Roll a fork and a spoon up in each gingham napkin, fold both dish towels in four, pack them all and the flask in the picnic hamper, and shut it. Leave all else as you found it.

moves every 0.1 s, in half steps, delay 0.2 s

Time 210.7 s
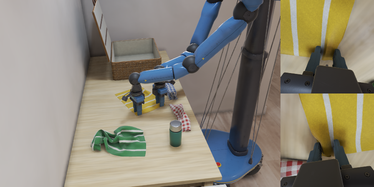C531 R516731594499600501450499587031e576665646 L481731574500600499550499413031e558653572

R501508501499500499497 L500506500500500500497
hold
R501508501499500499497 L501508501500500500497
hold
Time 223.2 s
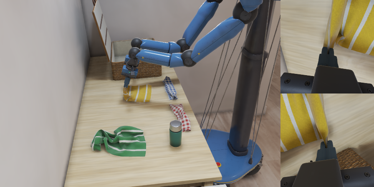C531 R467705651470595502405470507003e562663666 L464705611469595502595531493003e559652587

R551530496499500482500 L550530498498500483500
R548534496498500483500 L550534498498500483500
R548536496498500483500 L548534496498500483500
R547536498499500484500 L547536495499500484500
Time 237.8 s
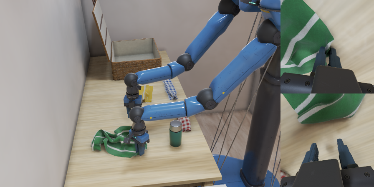C531 R477716544500600500401500517046e551651575 L484731488499600500567500426013e563658490

hold
L503508500500500500497
L503506500
hold
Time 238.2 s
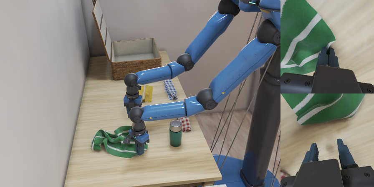C531 R477717544500600500401500517046e551651575 L484731488500600500567500426005e562658490

hold
L503508500
L503508500499500499507
hold
hold
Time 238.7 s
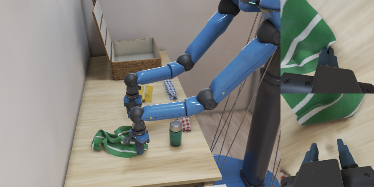C531 R477717544500600500401500517046e551651575 L484731488500600500567500426003e563658490

hold
hold
L503508500500500500490
L503506500
L504494499
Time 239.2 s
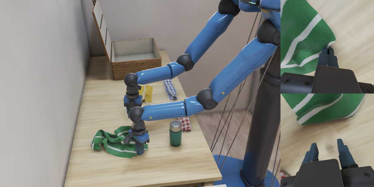C531 R477717544500600500401500517046e551651575 L484731488500600499567500426003e562658491

L504478496
L506458492
L509446489501500499500
L512446486
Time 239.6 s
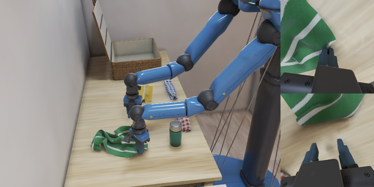C531 R477717544500600500401500517046e551651575 L484728488500600499567500426003e564659490

L515450484
L516454479500498500500
L518454475500496500500
L524456470501496499500
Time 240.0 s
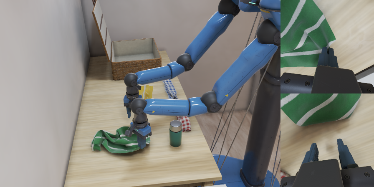C531 R477717544500600500401500517046e551651575 L487716484500600500567500426003e567661489

L525460466501496499500
L528464463499496499500
L530466462499496499500
L531472463500494506500
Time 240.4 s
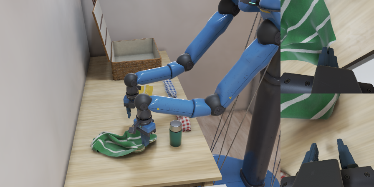C531 R477717544500600500401500517046e551651575 L492707477500600501569501428003e570663486

L530476464500494511500
L531480466499494514500
L533482465498492515500
L532486467498492515500
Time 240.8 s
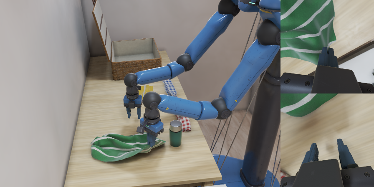C531 R477717544500600500401500517046e551651575 L499701469494600500572504431003e576666484

L531488472499494514500
L525492477500494511500
L519496482500496508500
L510498491500498506500
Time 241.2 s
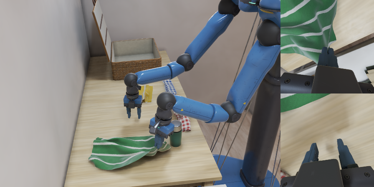C531 R477717544500600500401500517046e551651575 L506698462483598499575512435003e586671483

hold
L500500500
hold
hold
hold
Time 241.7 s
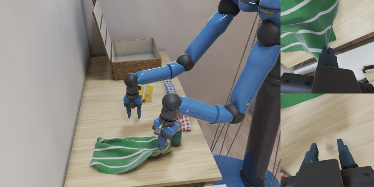C531 R477717544500600500401500517046e551651575 L508698461479598498575515436003e590672483

R518498487500504500500
R535496473500508500500
R553496460500510500500
R566498450500514500500
R572500445500516500500
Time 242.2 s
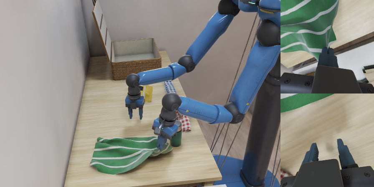C531 R482716540500600500402500521046e556655573 L508698461480598498575515436003e590672483

R569500442500516500500
R566502442499518499500
R563504445499518499500
R551506455500514500500
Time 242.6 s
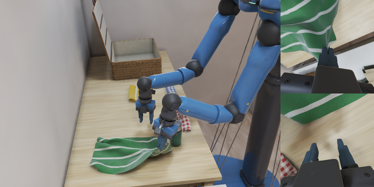C531 R495716529499600500405499531046e564660571 L508698461480598498575515436003e590672483

R534504469500510500500
R518502484
R506500495499502499500
hold
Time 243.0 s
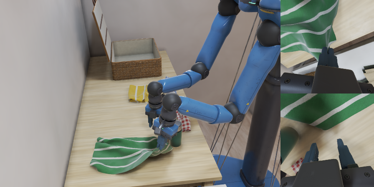C531 R506717520499600500409499542046e570662568 L508698460479598498575515436003e590672483

hold
R497498500500508500496
R496496498500518500500
R496496496500526500500
